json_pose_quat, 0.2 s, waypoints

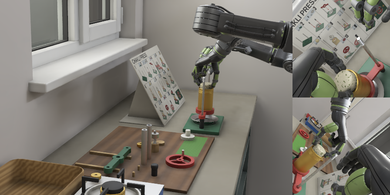R 549 -79 206, 11 58 -81, -15 81 57, 30, tips 15 25 124, 21 69 126, 4 69 125, -12 70 122, -28 72 109. L 491 50 178, 0 -1 -100, -100 -3 0, 42, tips 15 -16 124, 23 -73 125, 6 -74 125, -10 -41 64, -21 -39 57. Base. Camera -394 1657 588, 57 -78 -25, -80 -60 2
{"right": {"position": [0.549, -0.079, 0.206], "rotation": [0.077, -0.053, 0.949, 0.302], "gripper": 0.030, "thumb": [0.015, 0.025, 0.124], "index": [0.021, 0.069, 0.126], "middle": [0.004, 0.069, 0.125], "ring": [-0.012, 0.070, 0.122], "little": [-0.028, 0.072, 0.109]}, "left": {"position": [0.491, 0.050, 0.178], "rotation": [0.002, 0.717, -0.697, 0.002], "gripper": 0.042, "thumb": [0.015, -0.016, 0.124], "index": [0.023, -0.073, 0.125], "middle": [0.006, -0.074, 0.125], "ring": [-0.010, -0.041, 0.064], "little": [-0.021, -0.039, 0.057]}, "base": [0.000, 0.000, 0.000]}

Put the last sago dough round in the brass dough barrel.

{"right": {"position": [0.549, -0.080, 0.206], "rotation": [0.077, -0.055, 0.949, 0.302], "thumb": [0.015, 0.024, 0.124], "middle": [0.004, 0.070, 0.125]}, "left": {"position": [0.490, 0.050, 0.200], "rotation": [0.002, 0.715, -0.699, 0.002], "gripper": 0.056, "thumb": [0.015, -0.011, 0.124], "index": [0.023, -0.081, 0.125], "middle": [0.006, -0.081, 0.125], "little": [-0.021, -0.039, 0.058]}}
